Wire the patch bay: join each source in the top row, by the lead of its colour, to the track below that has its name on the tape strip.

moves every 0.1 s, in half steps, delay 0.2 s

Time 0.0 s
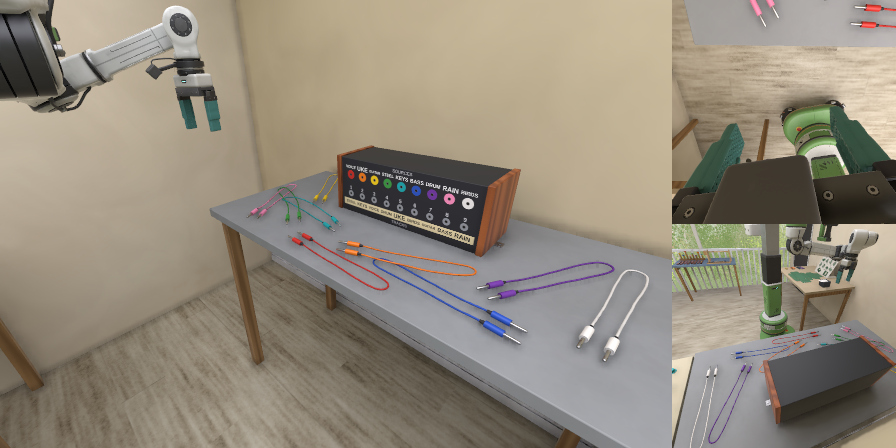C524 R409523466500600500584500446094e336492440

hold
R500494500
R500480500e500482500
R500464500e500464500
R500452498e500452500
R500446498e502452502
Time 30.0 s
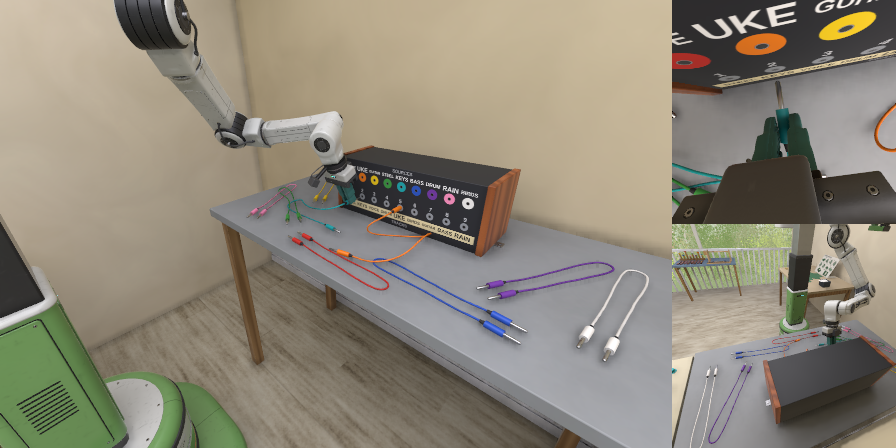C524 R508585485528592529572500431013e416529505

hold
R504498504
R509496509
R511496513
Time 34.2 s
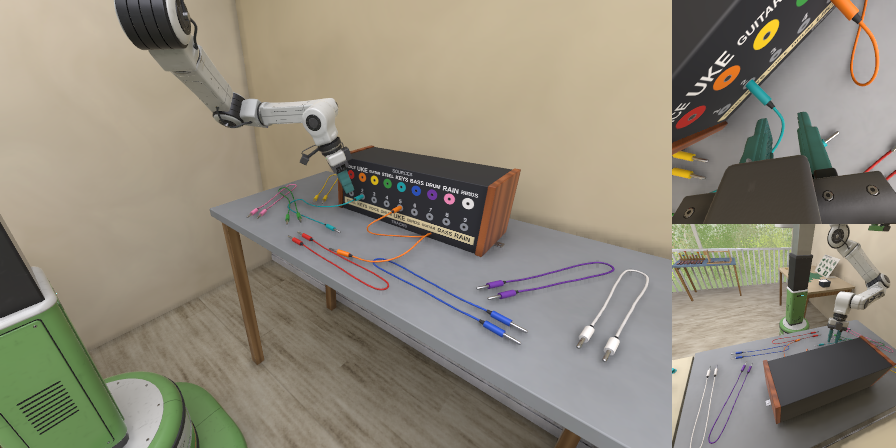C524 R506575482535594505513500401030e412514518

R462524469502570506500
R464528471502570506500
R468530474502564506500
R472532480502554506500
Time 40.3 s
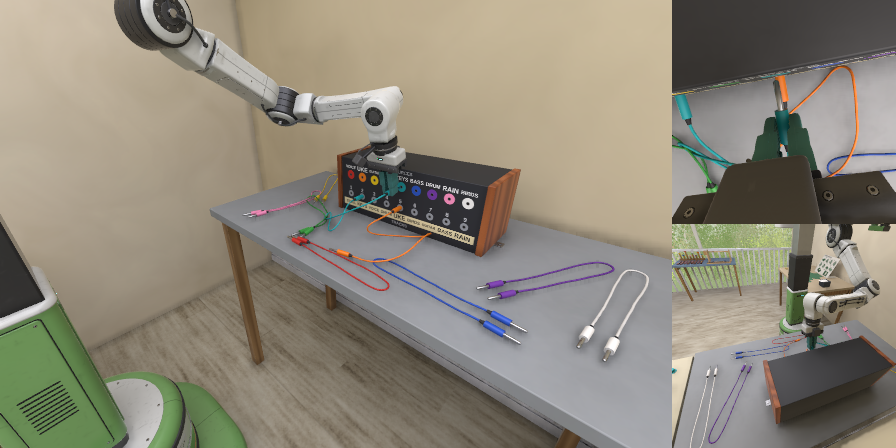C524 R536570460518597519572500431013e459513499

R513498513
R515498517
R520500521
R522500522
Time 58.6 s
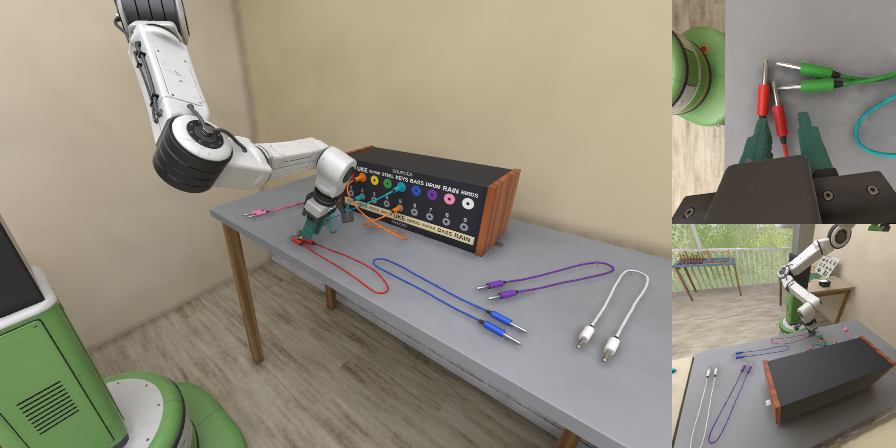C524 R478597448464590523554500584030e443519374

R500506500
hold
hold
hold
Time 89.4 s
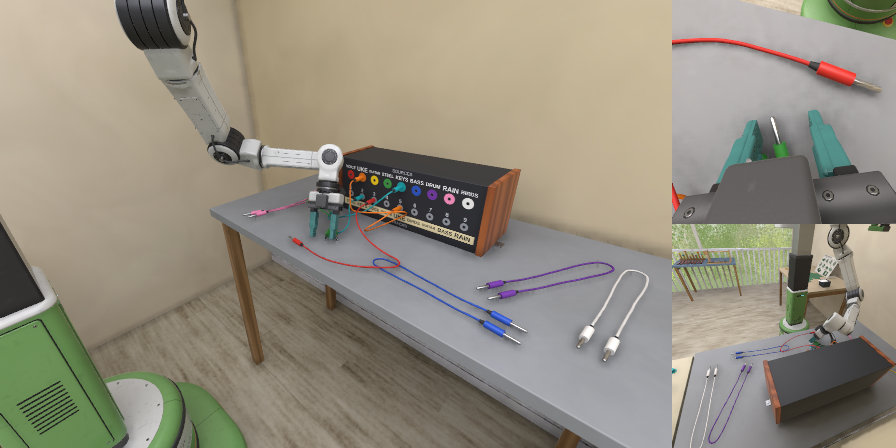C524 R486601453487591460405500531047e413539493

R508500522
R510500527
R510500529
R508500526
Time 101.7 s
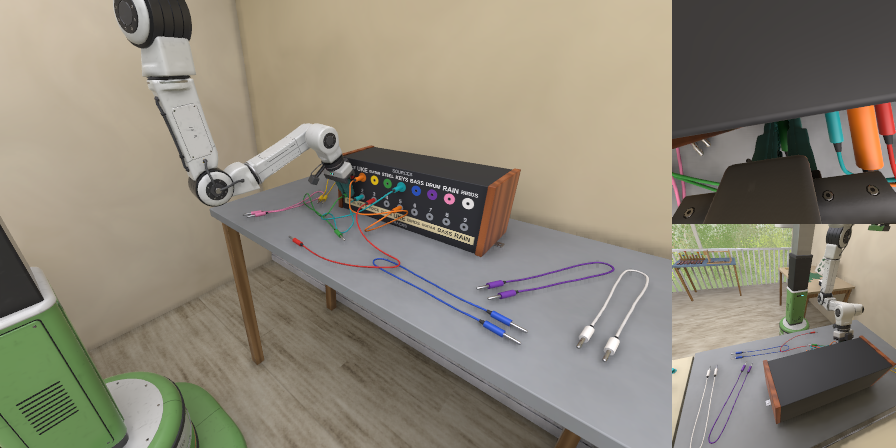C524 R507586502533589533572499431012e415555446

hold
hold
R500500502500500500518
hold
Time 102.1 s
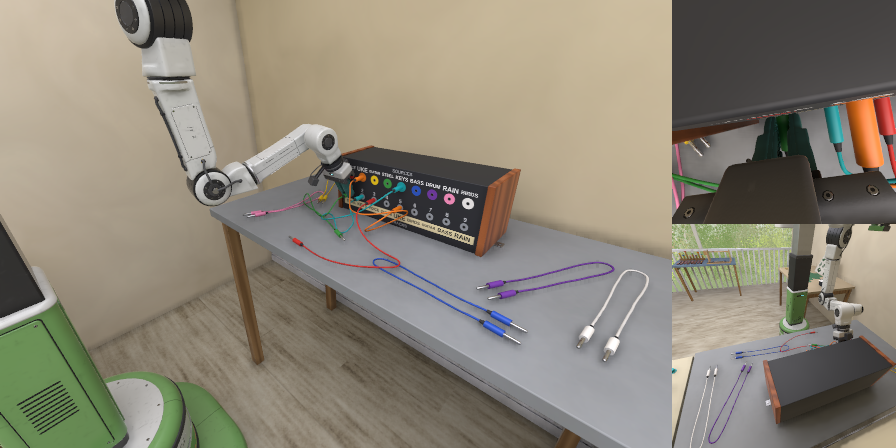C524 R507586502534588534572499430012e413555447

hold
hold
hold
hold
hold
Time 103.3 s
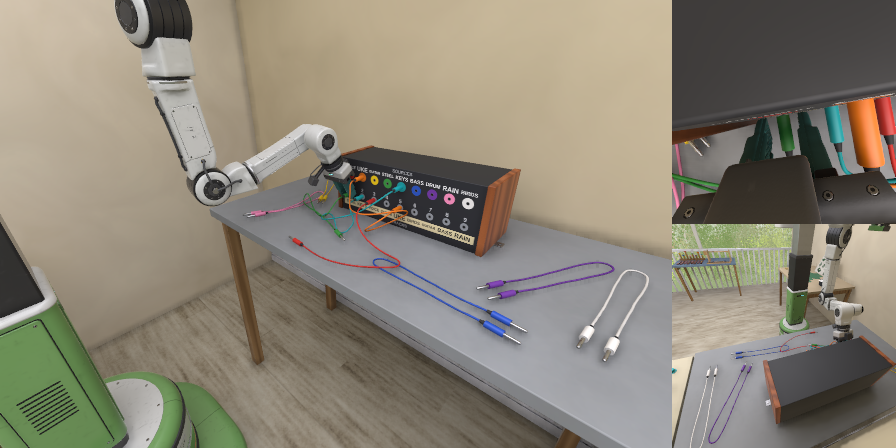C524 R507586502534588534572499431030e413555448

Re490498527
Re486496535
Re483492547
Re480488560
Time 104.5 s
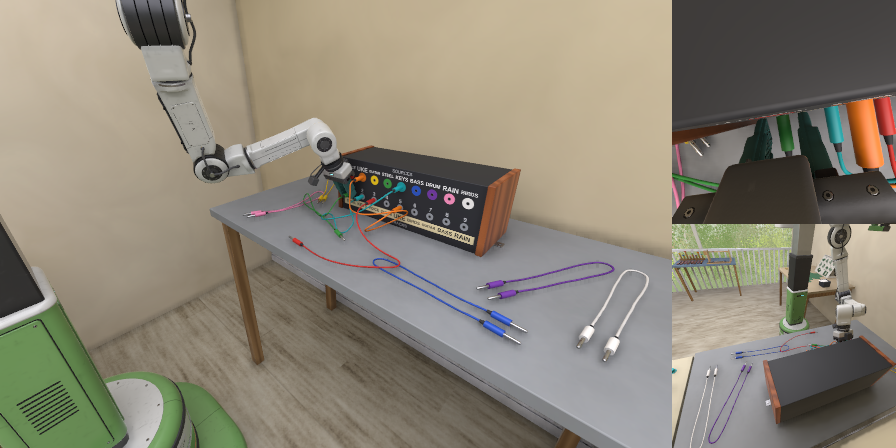C524 R507586502534588534572499431030e404547479

Re505456570
Re509452568
R500500502e513450565
Re515446563
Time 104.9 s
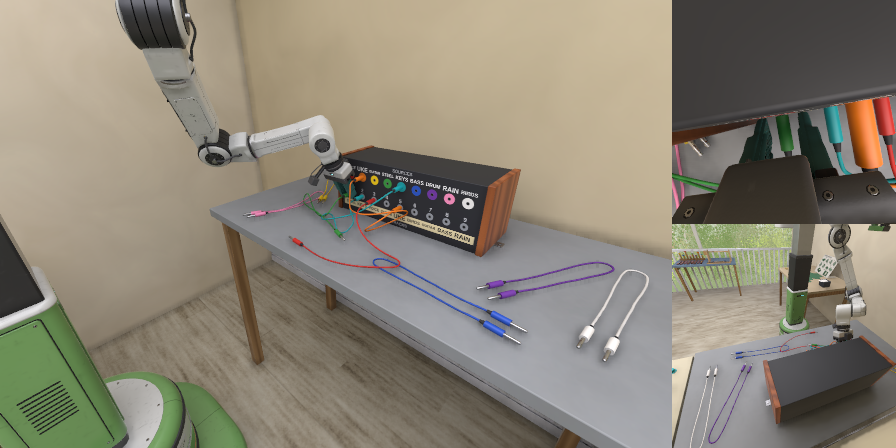C524 R507586502534588534572499431030e405539493

Re518444559
Re522442557
Re526440552
Re528440548
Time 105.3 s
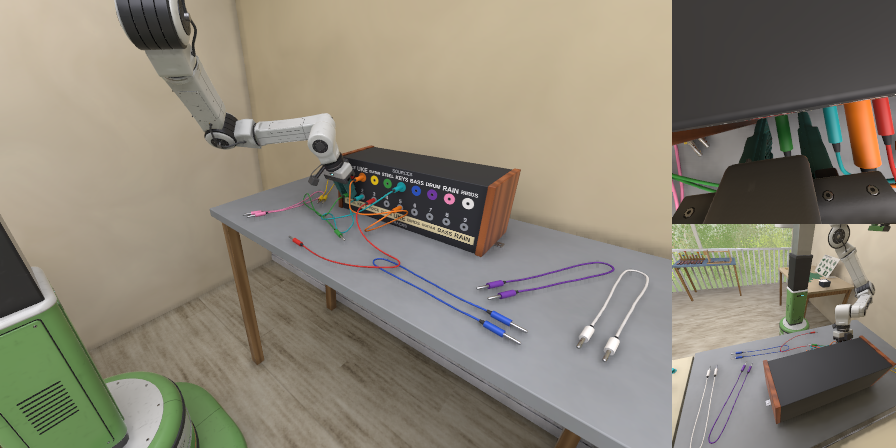C524 R508586502534588534572499431030e408528506

Re531438544
Re535436542
Re539436537
Re540436531
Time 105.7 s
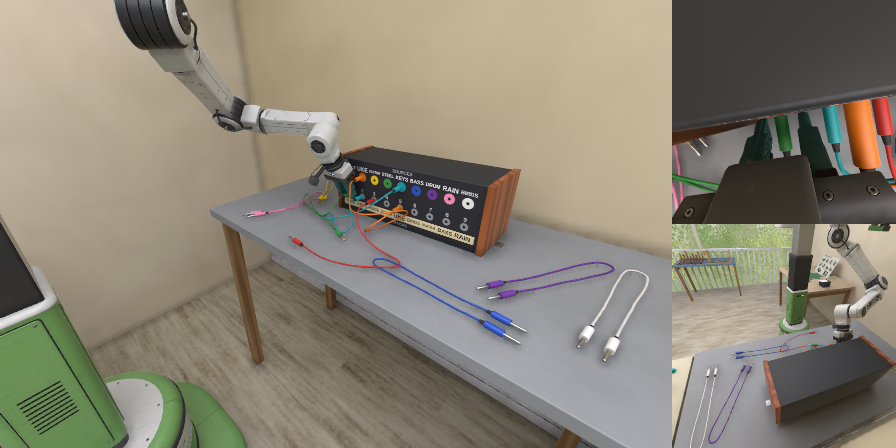C524 R508586502534588534572499431030e414516516

Re542436527
Re546436523
Re547436519
Re549438512
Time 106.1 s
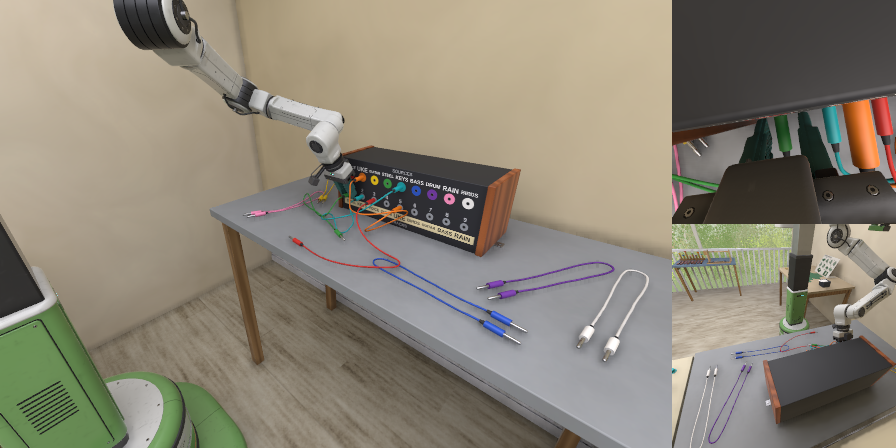C524 R508586501534588534572499431030e423503523

Re551436508
R494494502e540448505
R490486501502498500500e516468505
R480476499502494500500e493480509
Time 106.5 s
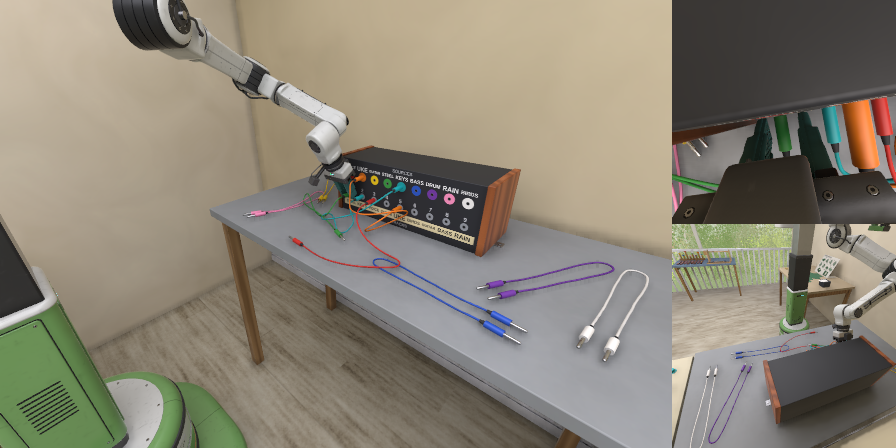C524 R508586501534588534572499431030e433490526

R470464496500488502500e485482509
R462456495498482502500e481482509
R455450493498474502500e479484510
R453448491498468502500e481484509
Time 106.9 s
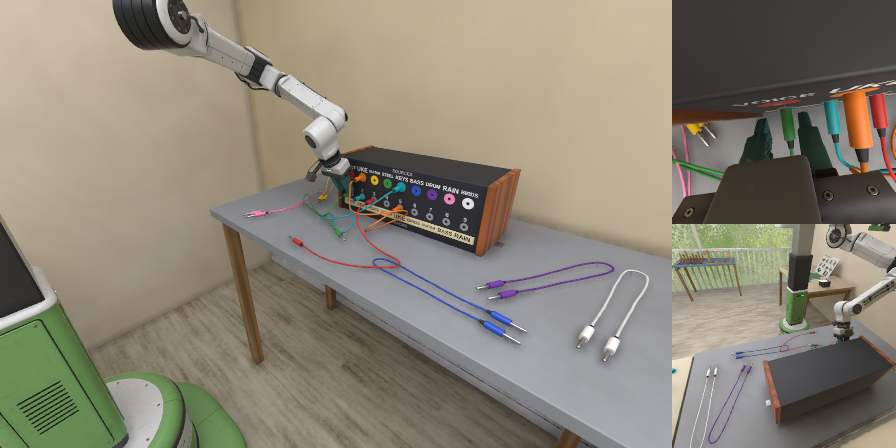C524 R505582501533588535574499433030e434484527

R455448489498466502500
R461450483498466502500
R464452475498466502500
R471452466498466502500
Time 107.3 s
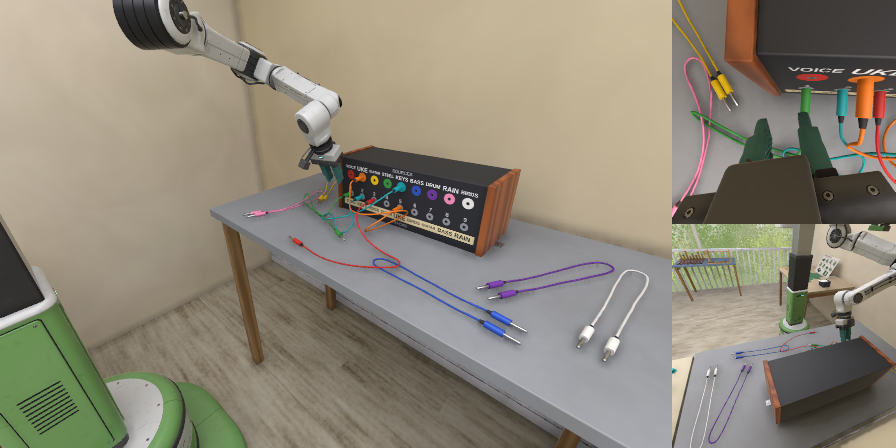C524 R495570499523589540587499451030e430481529

R481452459498466502500e529506492
R489454453498466502500e541510487
R492454448498466500500e547508485
R494458450496468500500e555490482
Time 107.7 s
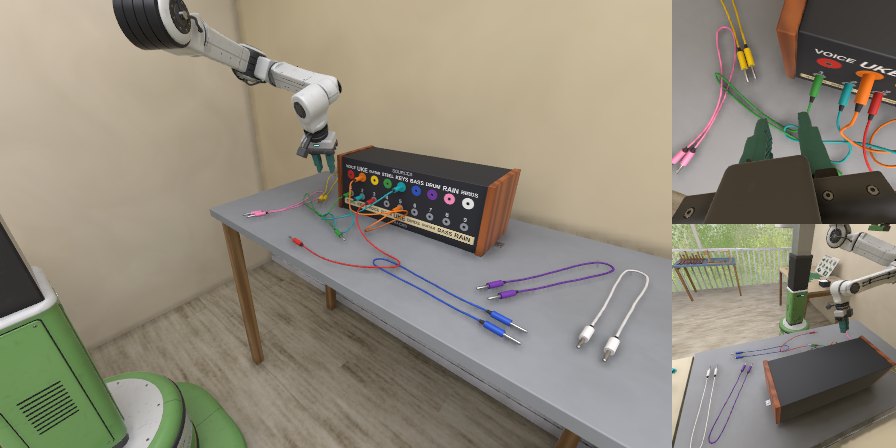C524 R489560492512590543597500474030e432482528

R497462454498474502500e559472486
R497468462498482502500e551466486
R498478474500488500500e535476489
R499488486e520484495
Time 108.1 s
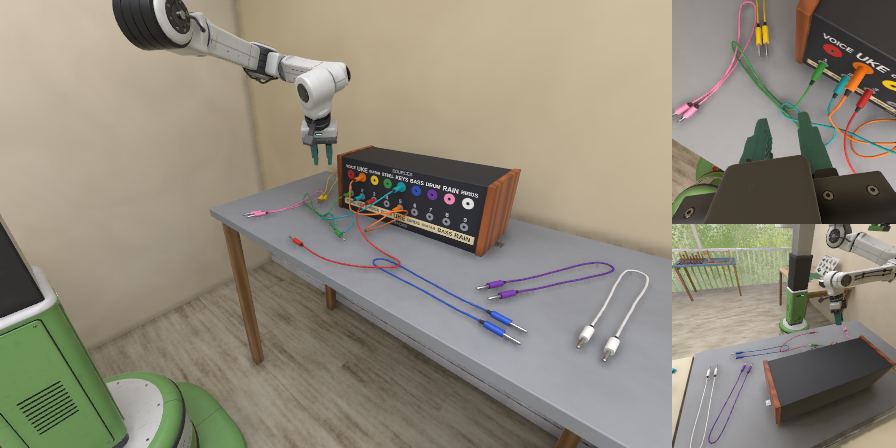C524 R488551482502590543600500496030e442481525

Re508494497
R500498498
hold
hold
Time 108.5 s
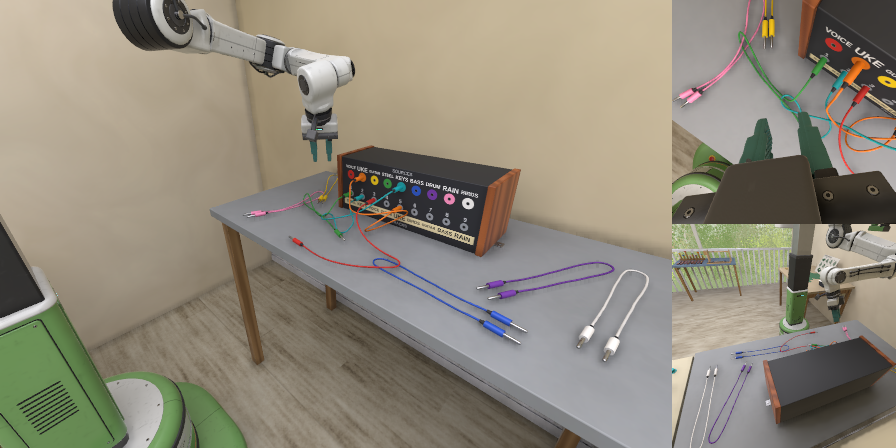C524 R487548478499590543600500502030e448477524

B500499500
B500494500
B499488500
B499481500
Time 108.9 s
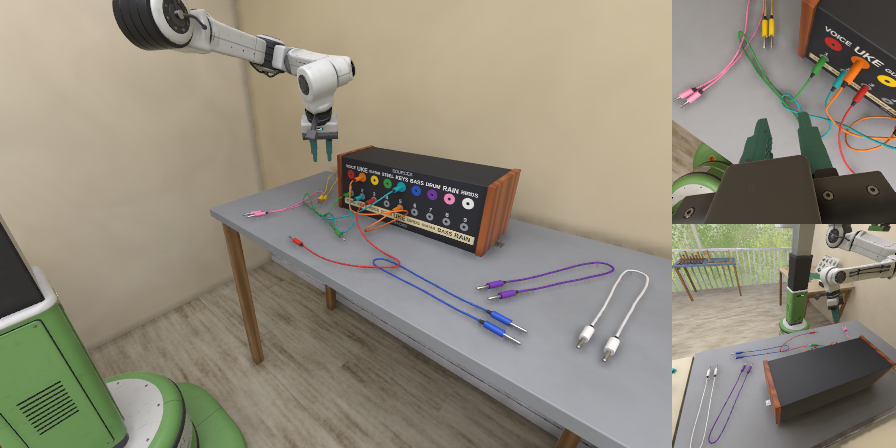C524 R488548478499590543600500501030e448477523

B499475500
B499469500
B498464500
B497459500
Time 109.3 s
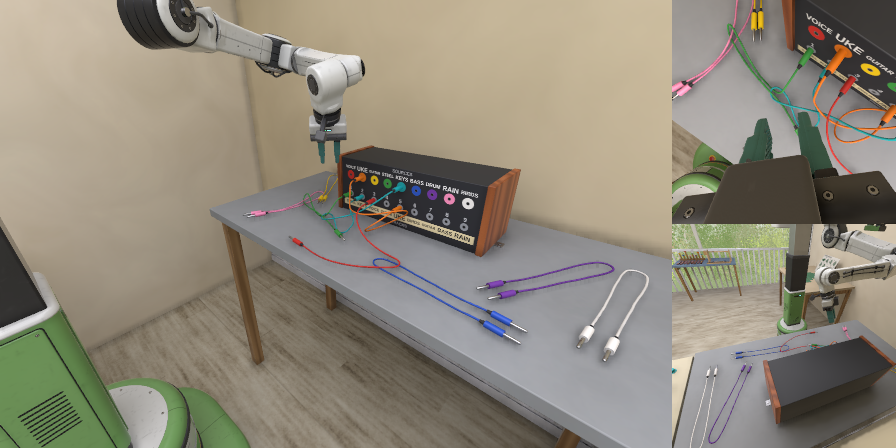C524 R493548473500591543600500501030e453477518

B497454500
B498450500
B498447500
B497444501
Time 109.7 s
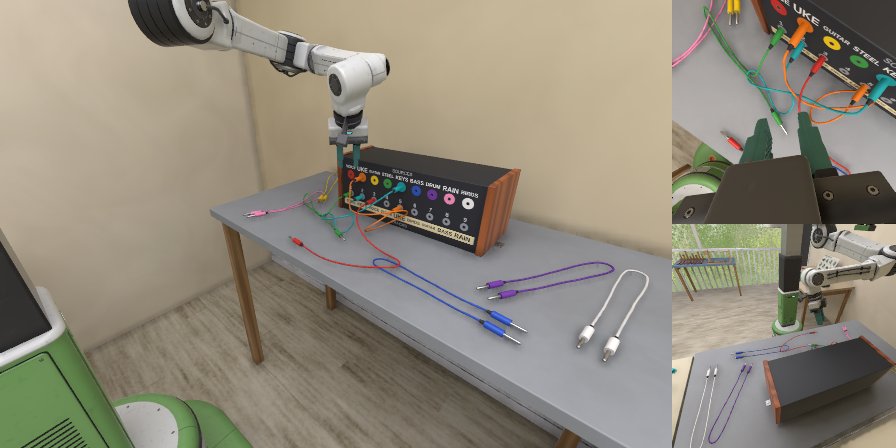C524 R508548459500590543600500501030e466477506

B497442501
B497440500
B497439500
B496439500
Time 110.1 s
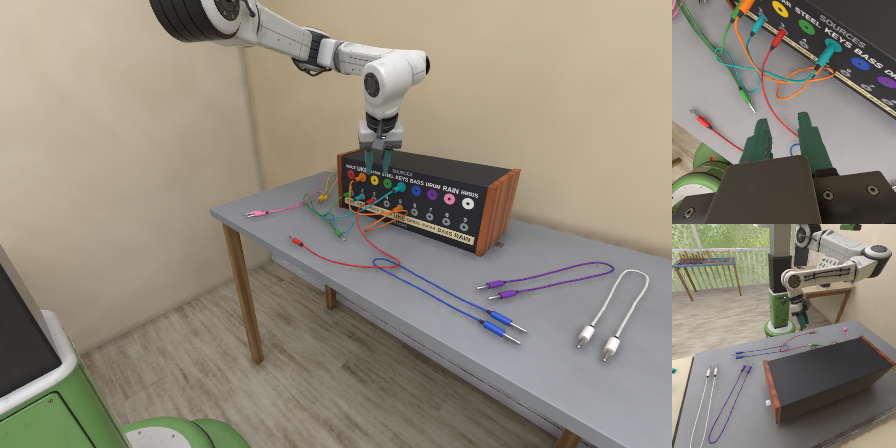C524 R526548442499590543600500502030e484477489

B496440500
B497442500
B497443500
B497446500
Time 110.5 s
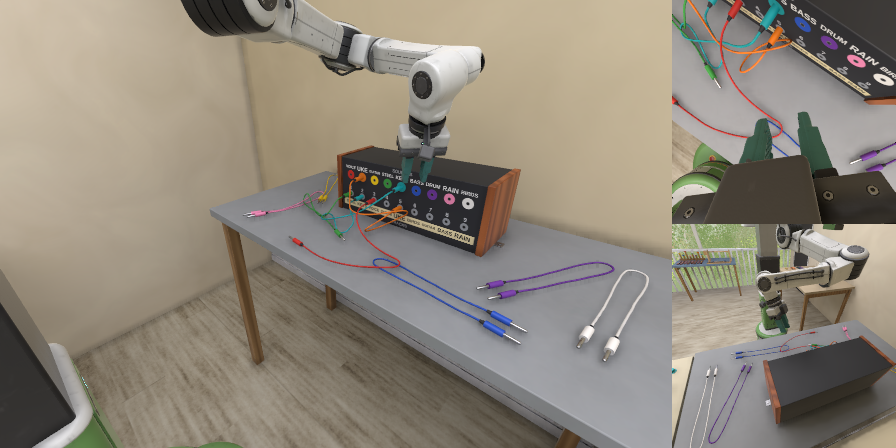C524 R545548423499590543600500502030e503477471

B498449500
B498453500
B498457500
B498462500
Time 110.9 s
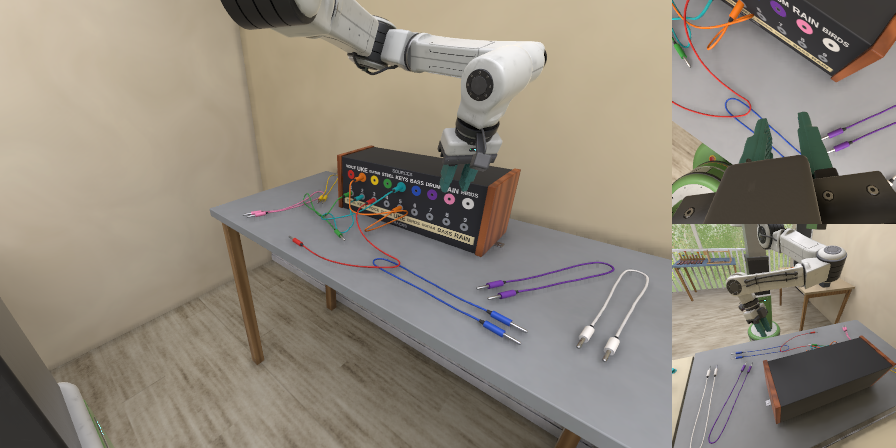C524 R562548407499590543600500502030e521477454

B498468500
B498474500
B499479500
B499485500
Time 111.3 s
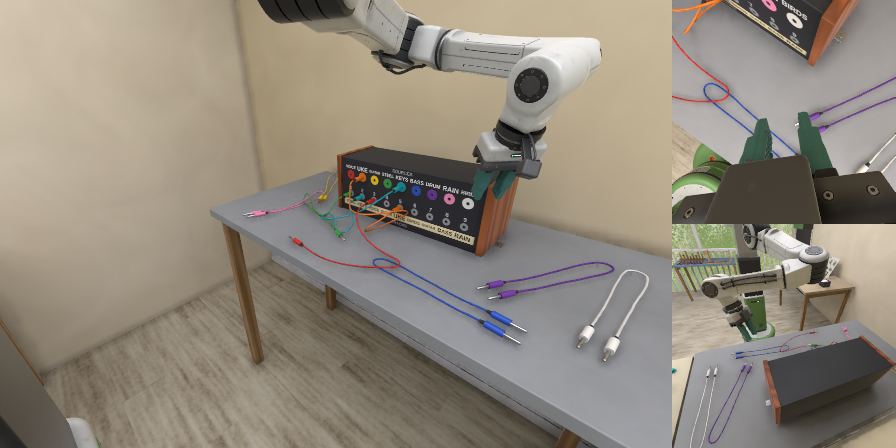C524 R573548397499590543600500502030e533477442

B500492500
hold
hold
hold
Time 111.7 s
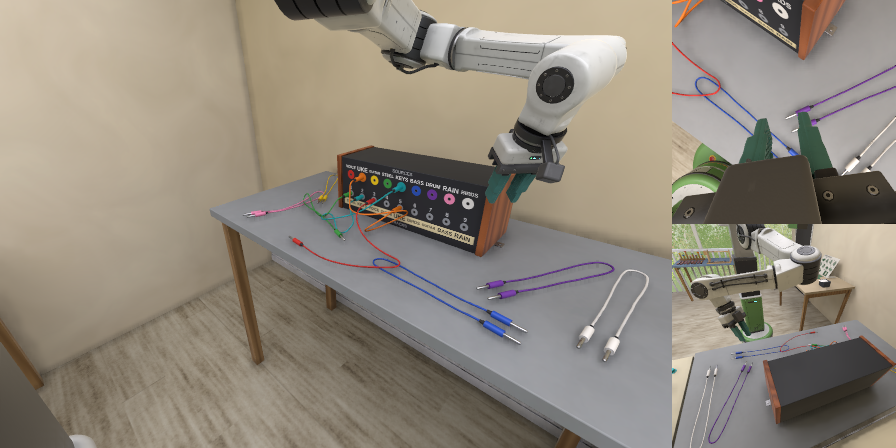C524 R578548393499590543600500502030e538477438

hold
Re496510500
Re486534499
Re478554498
Re478556496
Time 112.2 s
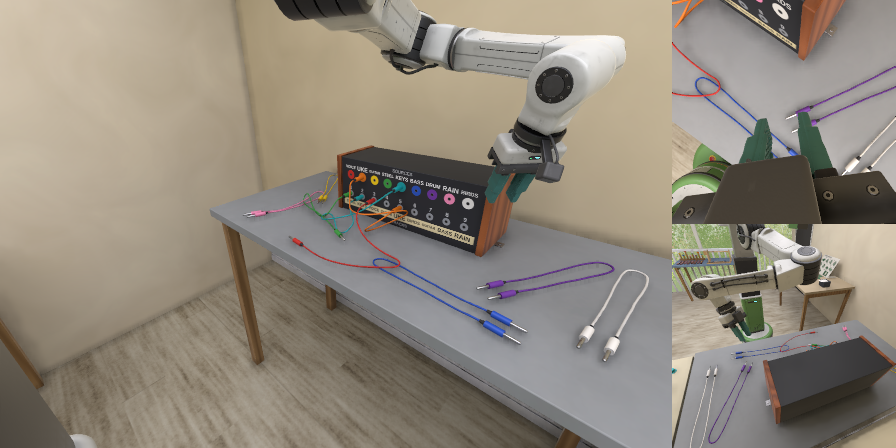C524 R578548393499590543600500502030e538478438

Re479558491
R500500498e481552491
R501504492500504500500e497526492
R507510483500510500500e516500493
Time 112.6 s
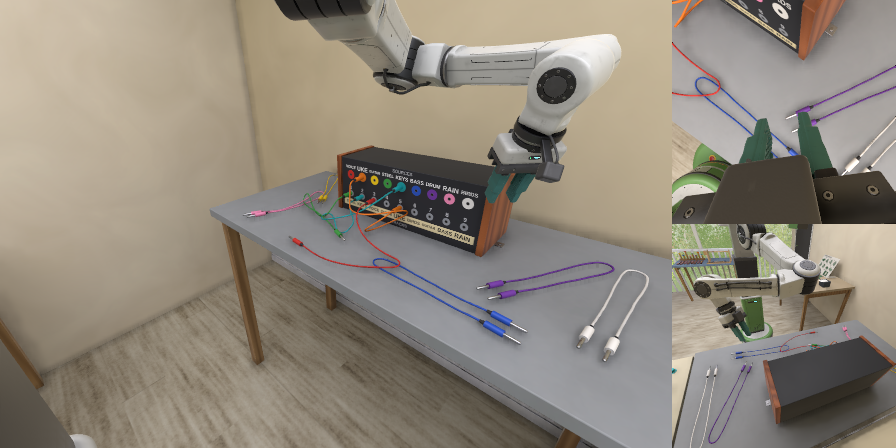C524 R578548393499591542600500502030e533489437

R510516473502524500500e524492492
R514520467500538500500e522492492
R516522467500556500500e516482499
R518522469500568500500e510472505
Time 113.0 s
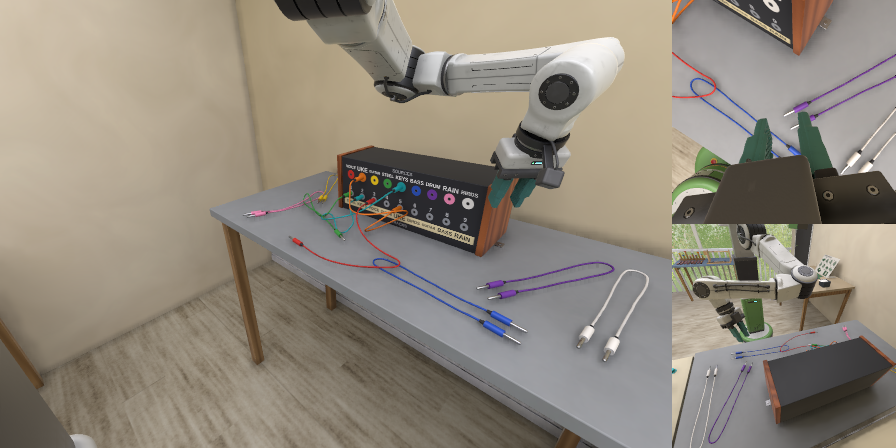C524 R579550391501591542600500496030e535492435

R516520469500576500500e503464510
R516518469498580500500e495458514
R514518469498580500500e491458515
R514520469500580500500e493456515
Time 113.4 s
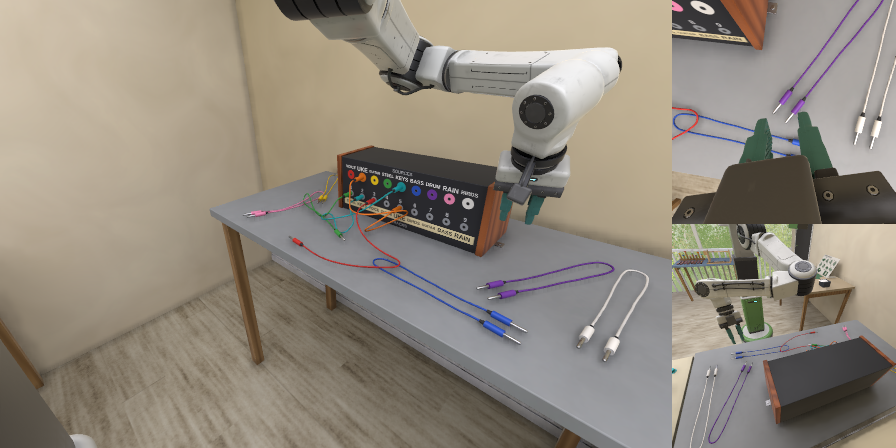C524 R583555383522590537586500449030e537487436

R514522471500580500500e493454513
R514522473500578500500e495452510
R512524473498578500500e497450508
R510524473498580500500e506444502
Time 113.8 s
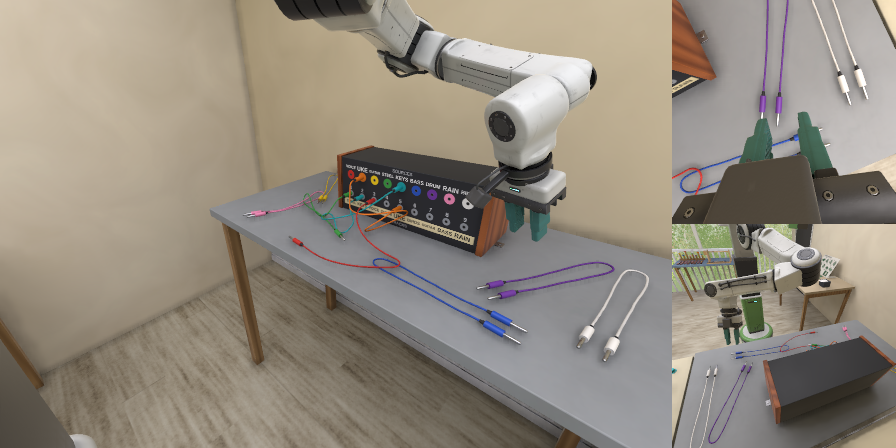C524 R586559376538590519543501410030e536477439

R508526475498580500500e518438497
R511526479500580500500e535434485
R509528483500580500500e550428474
R507526487498574500500e565428459
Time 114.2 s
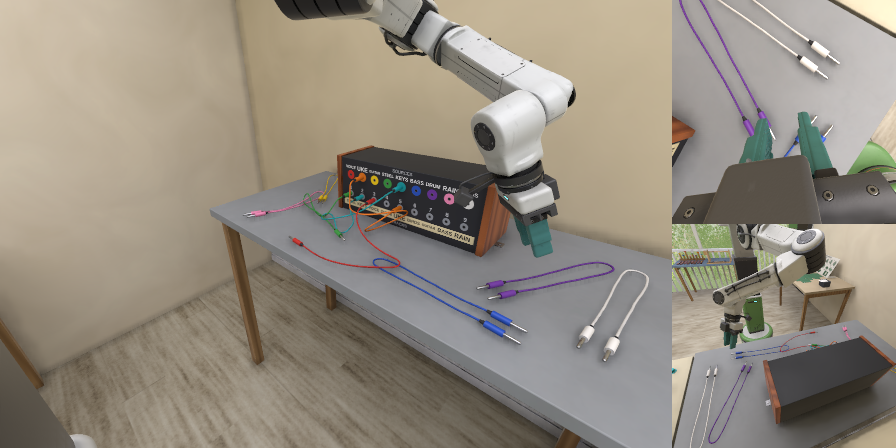C524 R588565371542591495487500401030e538466439

R504516494498552500500e555442462
R502508498500528500500e538464471
R500504500500516500500e526478478
R500504500500516500500
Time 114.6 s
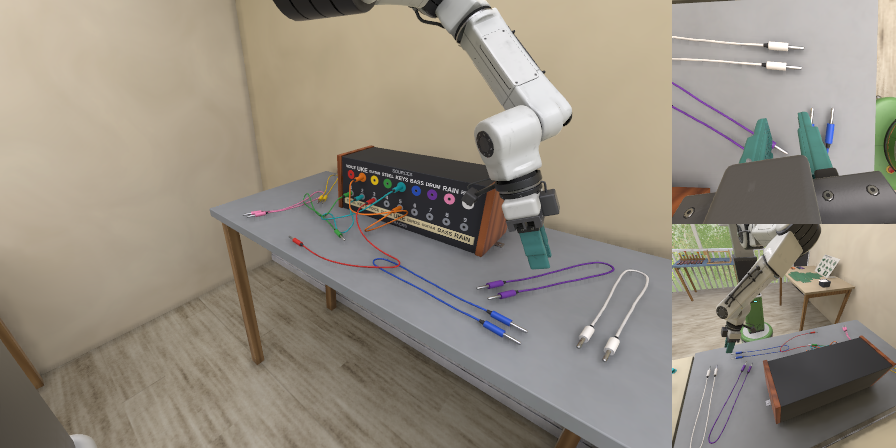C524 R590570369534590475441500419030e549453432

R500504500500516500500
R500506500500514500500
R502506500500514500500
R500504500500516502500e524484476
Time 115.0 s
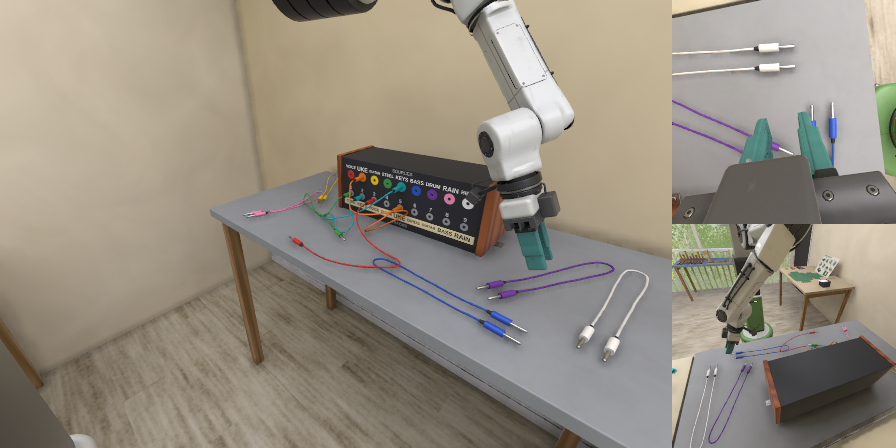C524 R589571369531590471432500427030e554448428

R496504500500516502500e509496491
R498506500500516500500e489514513
R500506502500514500500e472530528
R502504502500514500500e462536535
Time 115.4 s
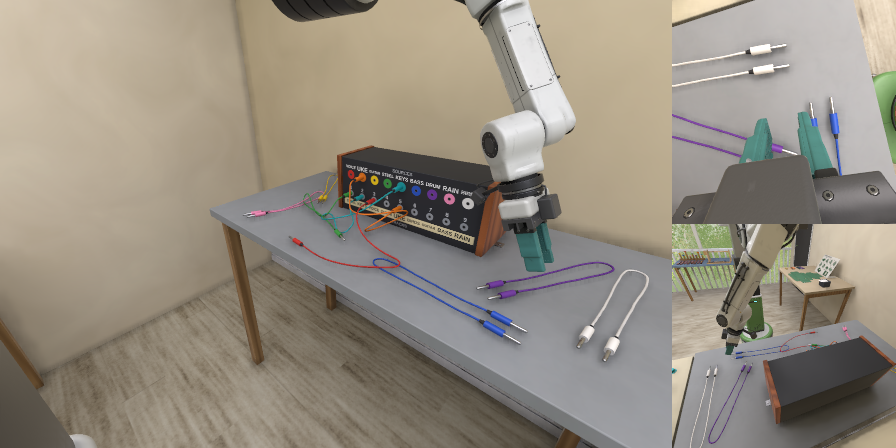C524 R589572369527591468424500435030e558446424

R502502504500516498500
R500502502500516498500e464534529
R500504502500516500500e462536529
R500504502498516500500
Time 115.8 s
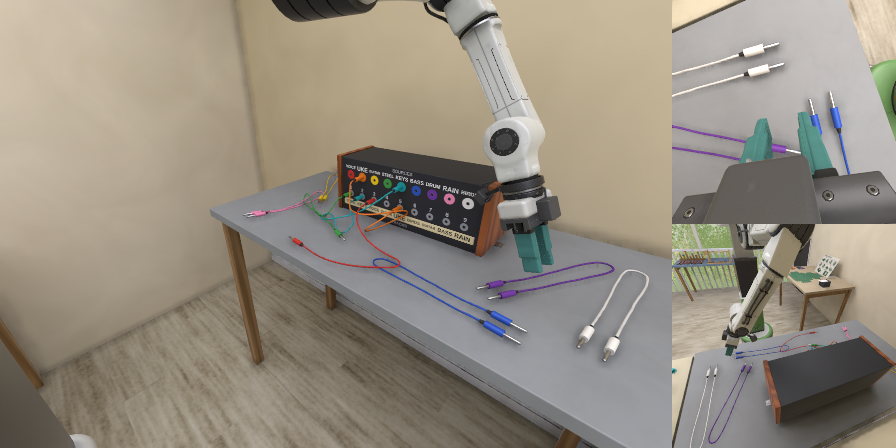C524 R590573370524591465417500443030e552452431

R500504504498516500500
R498504502500516500500
R500504502500516498500e473532514
R500504502500514498500e471534514
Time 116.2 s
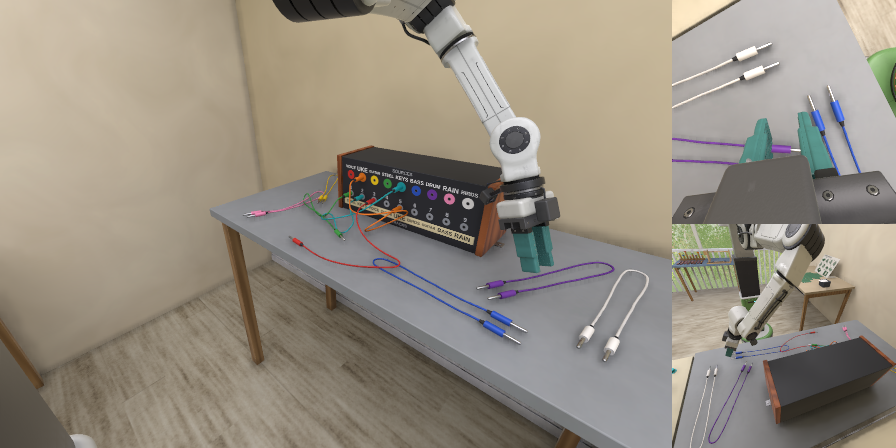C524 R590574370519591462412499453030e543461437

R498506506500524500500e461554515
R499510514500548500500e457576511
R496516522500570500500e474572502
R494516527500580500500e501550492
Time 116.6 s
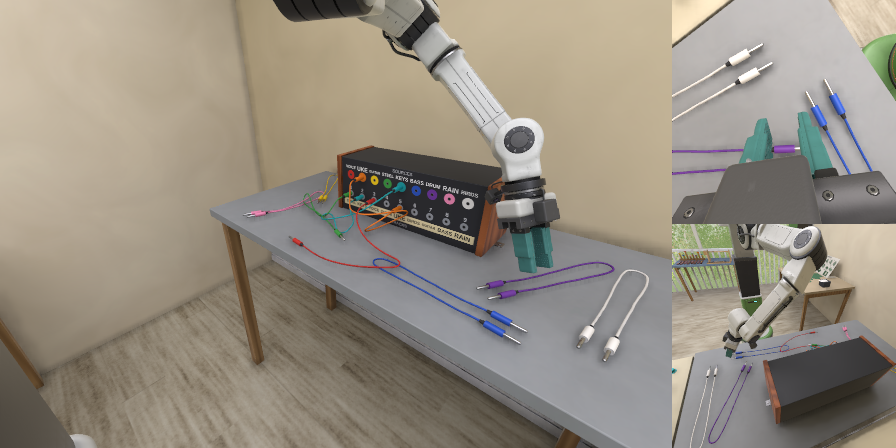C524 R590575371515591460406500466030e537469439

R496514528500580500500e523530484
R494514530500580500500e537520479
R492514533502580498500e539510479
R492512535502580498500e544506477
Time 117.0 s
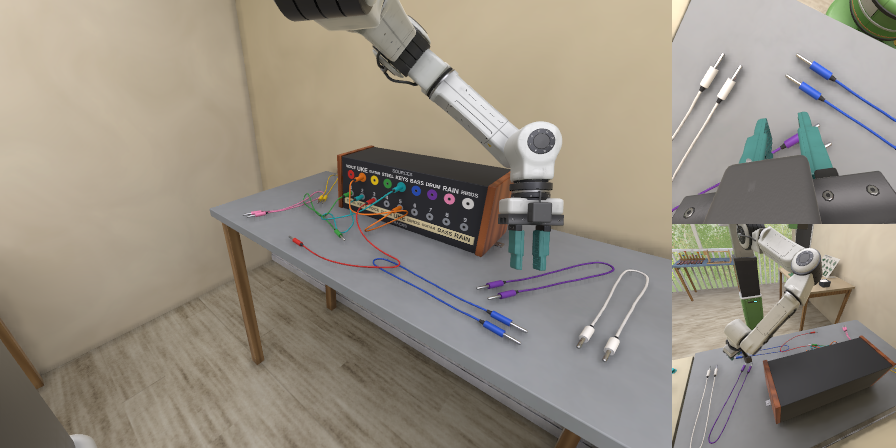C524 R589579376492590458402500518030e535480438

R495510536500580500500e546500475
R497512536500580500500e538512475
R497514536500576500500e526518478
R494516534500564500500
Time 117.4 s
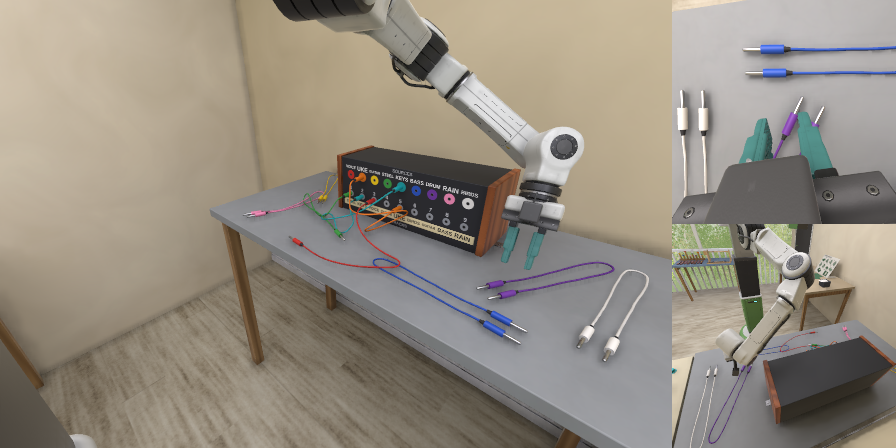C524 R587581383473591467423500564030e544482434

R498514532502548500500e515512487
R498514524502530500500e505518492
R499510514500516500500e498514496
Re500506498
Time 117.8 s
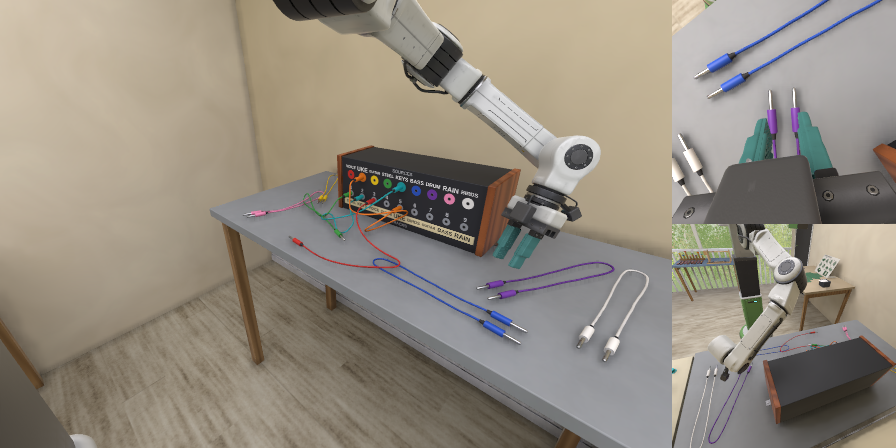C524 R587584391460590486467500594030e548486430

hold
hold
hold
hold
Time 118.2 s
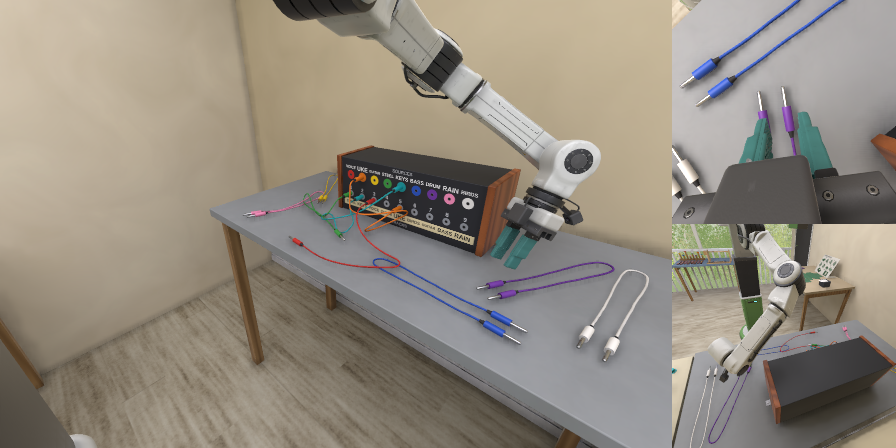C524 R587586393459590489474500596030e548487429

R498512500
R496526502
R496542502
R496552502502500498500
R496552500
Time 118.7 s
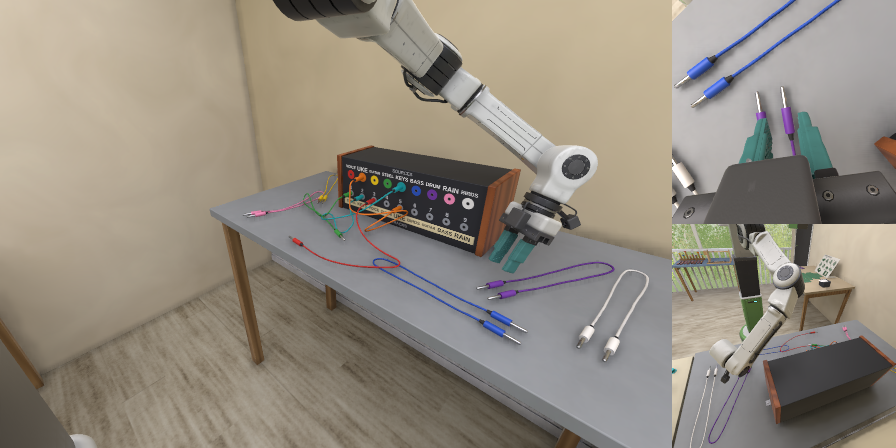C524 R586589393459590488473500596030e548489429

R498542500
R500528500
R500516500
R500506500
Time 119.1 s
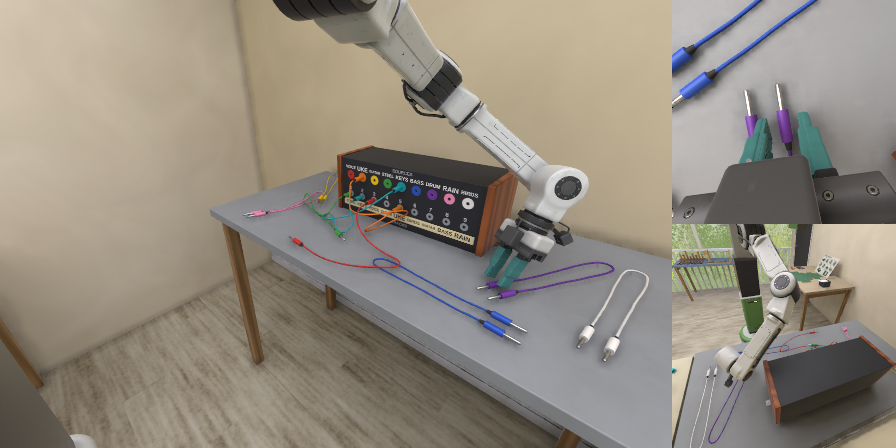C524 R586599393460591489474500596030e548496426

hold
hold
R500500500500500500470
hold
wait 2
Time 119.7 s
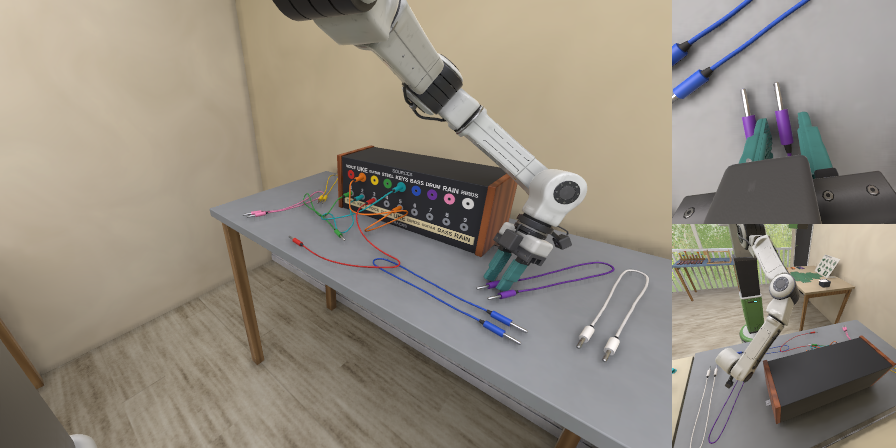C524 R586601393460591489474500596030e548498425

hold
hold
hold
Re492510501
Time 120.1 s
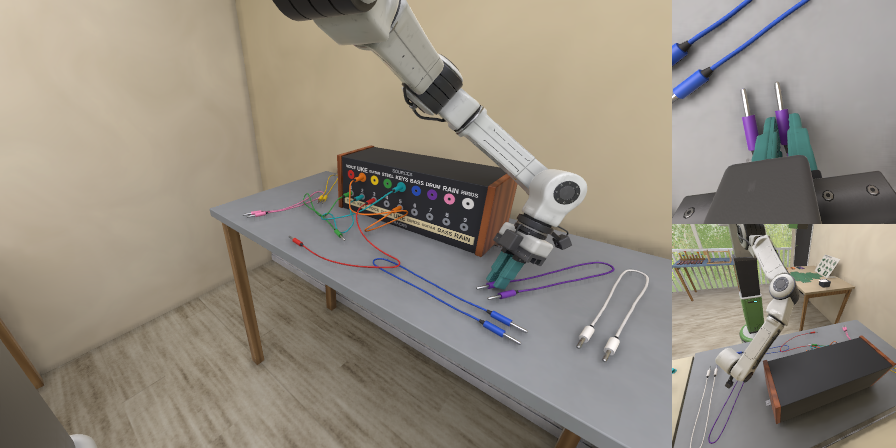C524 R586601393460591489474500596012e548498425

Re478528500
Re470542498
Re470544494
Re469544492
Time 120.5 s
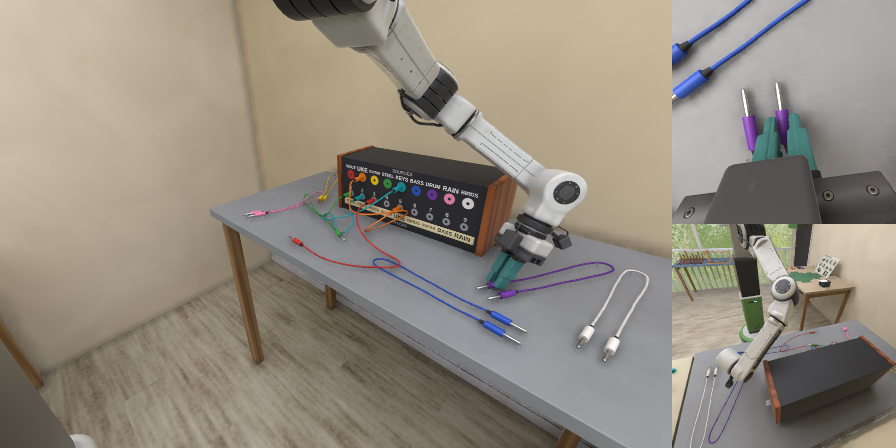C524 R586601393460591489473500596012e546501425

R500494500e473536492
R498484500500496500500
R498466498500490500500
R498442498500476500500
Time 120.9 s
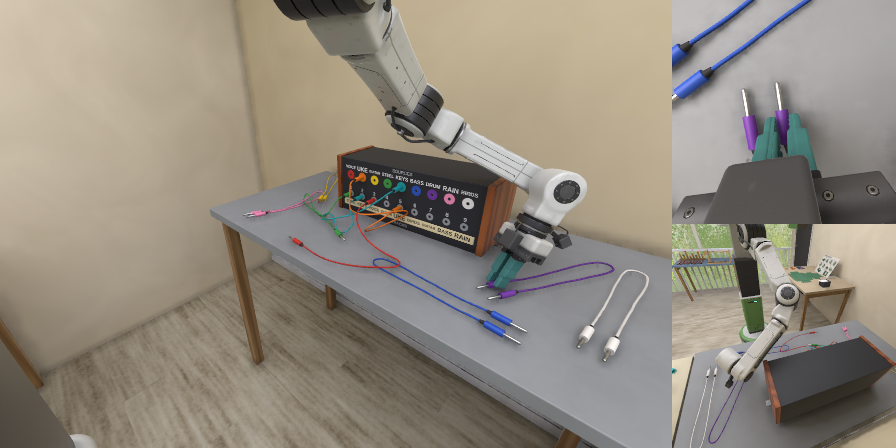C524 R586600393460591489473500596012e540509424

R498418498500460502500
R494400500500444502500
R488394503500434500500e431472545
R481392511498428500500e417474544
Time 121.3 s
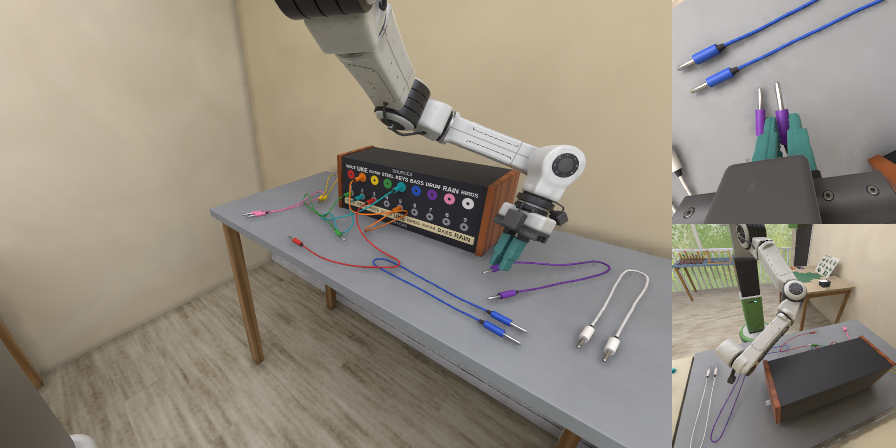C524 R585587393463591481453500588012e534507428

R473396520498424500500e405478539
R464404529498424502500e394484530
R454412535498424502500e381484523
R447422544498424500500e373486513
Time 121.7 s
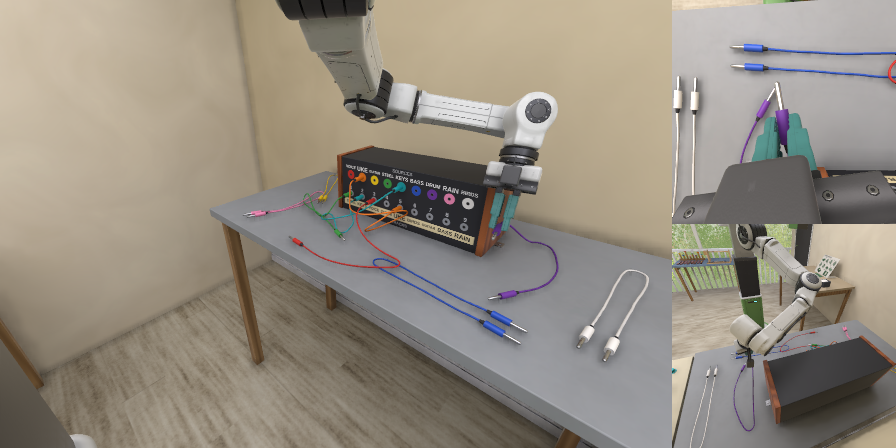C524 R581565396478591465415500552012e517501437

R440434552500424500500e366490502
R434444561498424502500e363490490
R431454565498424500500e364490478
R427466569500426500500
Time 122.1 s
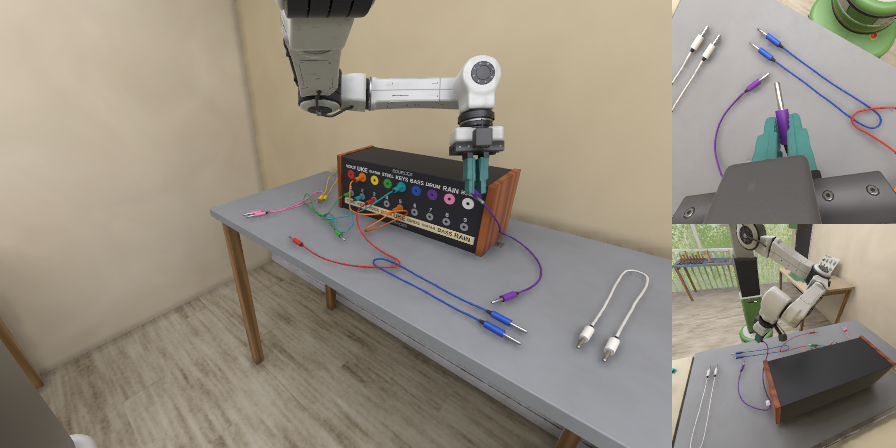C524 R571550405498591458400500506012e491499440

R425476572500426500500
R425484576500426500500
R423496578500424502500e395502437
R422506580500424502500e403504431
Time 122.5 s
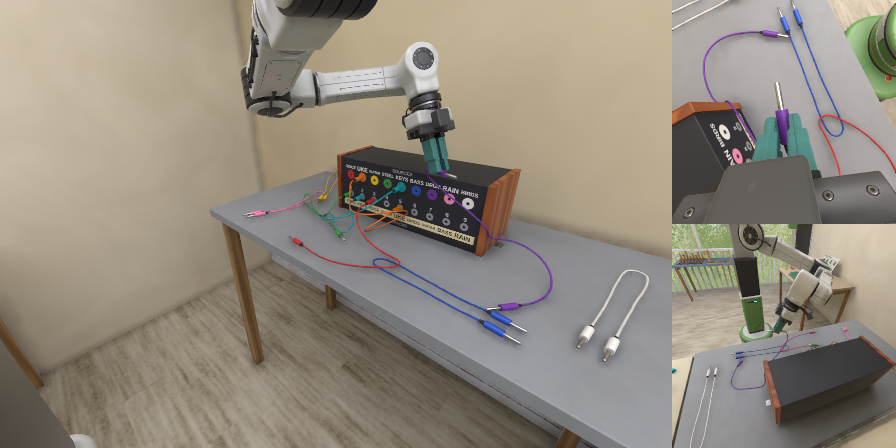C524 R554542421523591464415500447012e462498433

R422516580500426500500e415510428
R423528578500426500500e431518427
R429540577500426500500e445524430
R435552575500424500500e459530433
